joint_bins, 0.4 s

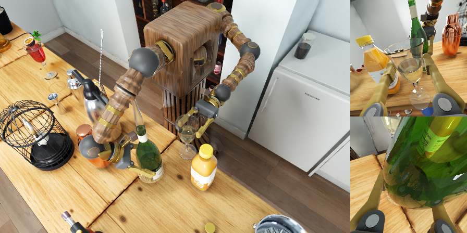R joints 140 32 -69 85 -116 97 33, 336 -578 1107, 49 56 -66, 75 -66 0, 90. L joints 85 -20 90 68 -58 -1 -37, 381 -403 1156, 3 -100 -3, -100 -3 0, 65. Torso joints 429. Camera 665 -781 1828, -42 45 -79, 76 65 -4

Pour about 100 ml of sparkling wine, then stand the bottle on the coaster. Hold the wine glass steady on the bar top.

127 128 129 128 128 127 128 255 127 128 129 127 128 127 127 163 128
